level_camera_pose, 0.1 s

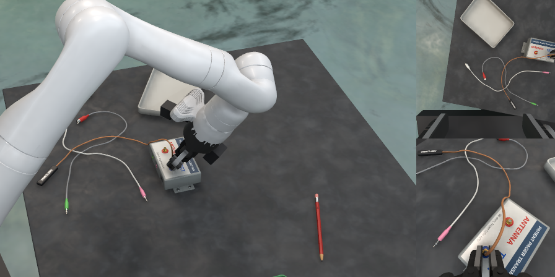R -26 992 1029, -43 87 26, 51 0 86, 7. L -230 723 1220, 0 100 0, 51 0 -86, 85. Camera 1903, 3 67 74, 100 -4 0
R494748507457587526551500586007 L443681555500600500551500414085

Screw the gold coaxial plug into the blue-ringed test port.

R493748507464586535569500572005
